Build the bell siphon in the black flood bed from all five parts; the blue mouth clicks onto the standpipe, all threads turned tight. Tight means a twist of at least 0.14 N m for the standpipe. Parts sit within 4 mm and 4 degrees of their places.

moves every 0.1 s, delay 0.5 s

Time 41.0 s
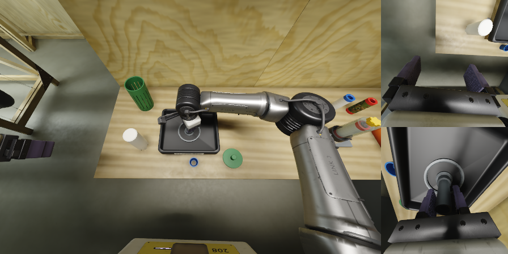C566 R499626310501600500446501584036e579578296 L400578274504597523599498488094e350545198 E502566

R500500500500447500500
R500500500500448500500
R500500500500449500487
R500500500500458500500
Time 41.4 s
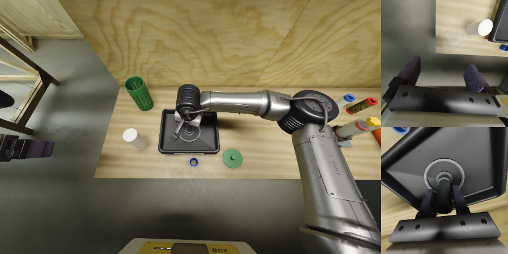C566 R499626310501600500402501522036e579576296 L400578274504597523599498488094e350545198 E502566

R500500500500470500500
R500500500500484500500
hold
hold
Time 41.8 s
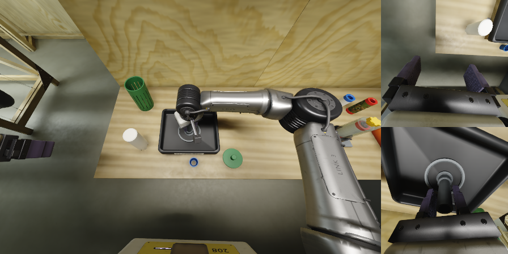C566 R499626310500600501416500446036e579575296 L400578274505597523599498488094e350545198 E502566

R501500501500500500500
R501500501500500500494
hold
hold
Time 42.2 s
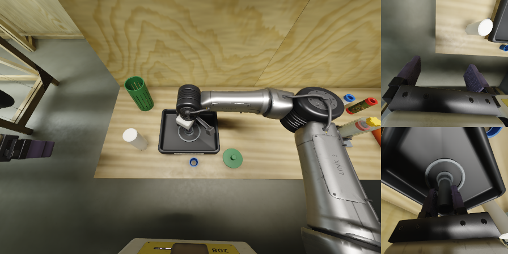C566 R499626310500600500449500414027e579574296 L400578274504597523599498488094e350545198 E502566

R501500501500511499500
R501500501500524499500
R501500501500537500500
R501500501500547500500e499501500
R501500501499553499500
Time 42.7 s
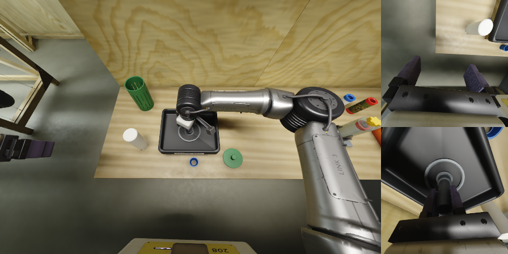C566 R499626310500600500450500414026e580574296 L400578274504597523599498488094e350545198 E502566

R500500500499554500500
R500500500499553500500
R500500500499553500500
R500500500499553500500
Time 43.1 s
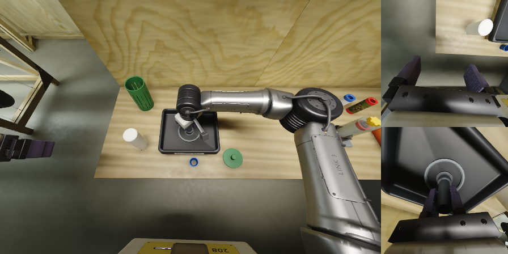C566 R499626310500600500420500440026e580574296 L400578274504597523599498488094e350545198 E502566

R500500500499553500500
R500500501499552500500
R500500501499553500500
R499500501500553500500
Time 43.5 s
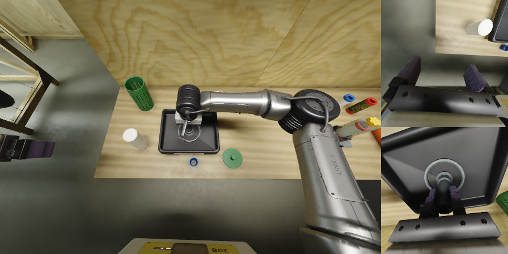C566 R499626310500600500401500515026e579576296 L400578274505597523599498488094e350545198 E502566

R499500501500553501500
R499500501500553501500
R499500501500553501500
R499500501500553501500e501504499
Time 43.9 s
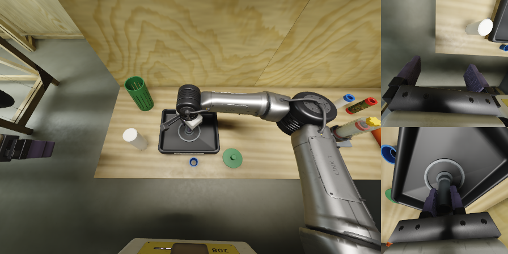C566 R499626310500600500441500580026e579578296 L400578274505597523599498488094e350545198 E502566

R499500502500553501500
R499500502500552501500
R499500502500553501500
R499500502500553501500
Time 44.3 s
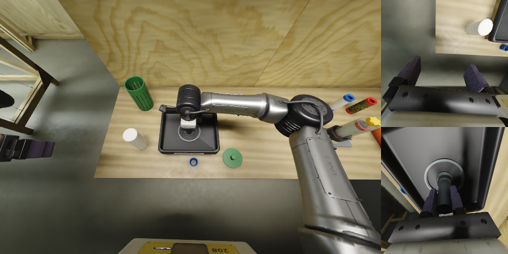C566 R499626310500600500515500599026e579580296 L400578274505597523599498488094e350545198 E502566

R499500502500553501500
R500500502501553501500
R500500502501553500500
R500500502501553500500
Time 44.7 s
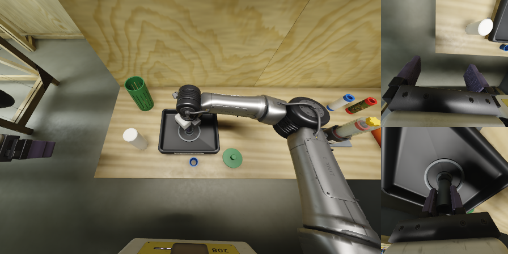C566 R499627310500600500580500560026e579583295 L400579274505597523599498488094e350545198 E502566

R500500502501553500500
R500500502501553500500
R500500502501551500510
R501500502501542500506
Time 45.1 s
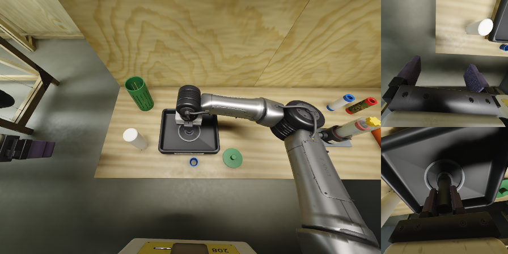C566 R499627310500600500599500485026e579586295 L400579274504597523599498488094e350545198 E502566

R501500502501530500510
R501500502501516500500e501500500
hold
R500500500500501500500
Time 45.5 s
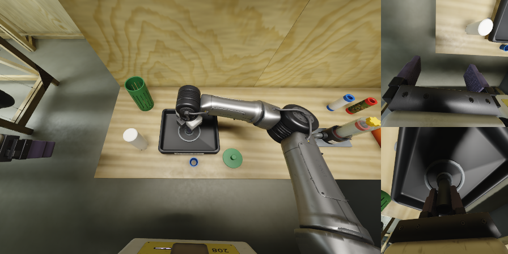C566 R499627310500600500560500420026e578590294 L400579274504597523599498488094e350545198 E502566

hold
hold
R500500500500498500500
R500500500500489500500
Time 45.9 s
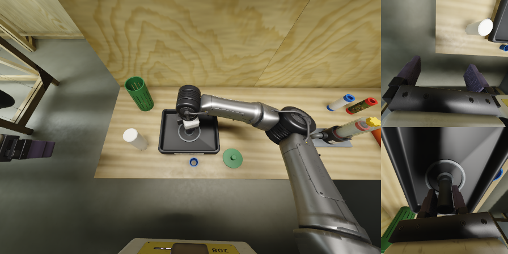C566 R499627310500600501526501403032e578592293 L400578274504597523599498488094e350545198 E502566

R500500500500477500500
R500500500500463500500
R500500500500453500500
R500500500500449500500
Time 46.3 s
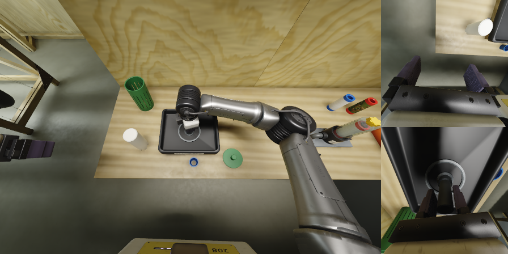C566 R499627310500600500526500403036e578592293 L400578274504597523599498488094e350545198 E502566

R500500500500448500500
R500499500500447500500
R500500500500447500500
R500500500500447500500
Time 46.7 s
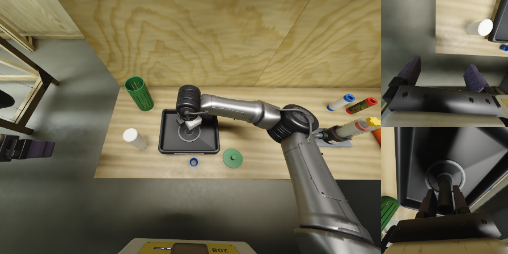C566 R499627310500600500563500422036e578590294 L400578274505597523599498488094e350545198 E502566

R500500500500447500500
R500500500500447500500
R500499500500448500500
R500499500500448500500
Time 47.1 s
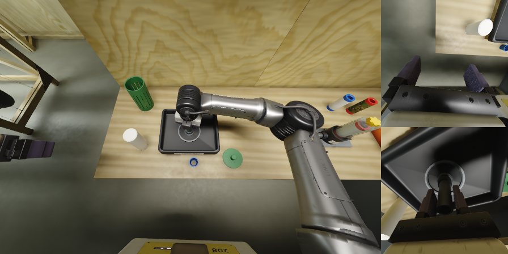C566 R499626310500600500599500489036e579586295 L400578274505597523599498488094e350545198 E502566

R500500500500447500500
R500500500500447500500
R500500500500447500500
R500500500500447500500
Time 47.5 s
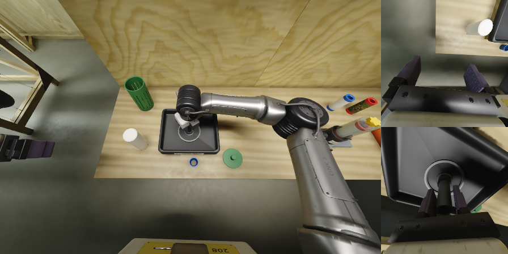C566 R499626310500600500578500563036e579583295 L400578274504597523599498488094e350545198 E502566

R500500500500448500500
R500500500500448500500
R500500500500447500500
R500500500500447500500
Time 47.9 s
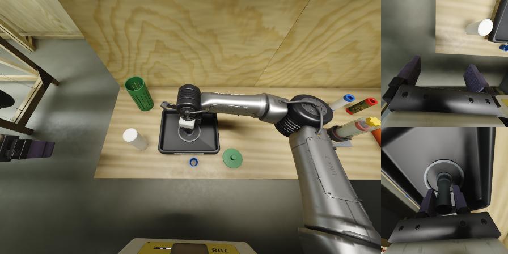C566 R499626310500600500511500599036e579580296 L400578274504597523599498488094e350545198 E502566

R500500500500447500500
R500500500500447500500
R500500500500447500500
R500500500500448499500
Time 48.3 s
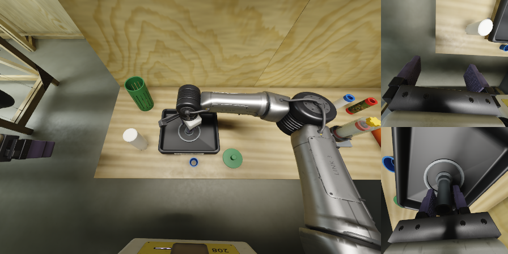C566 R499626310500600500438500578036e579578296 L400578274504597523599498488094e350545198 E502566

R500500500500448499500
R500500500500447500500
R500500500500449500485
R500500500500458500500
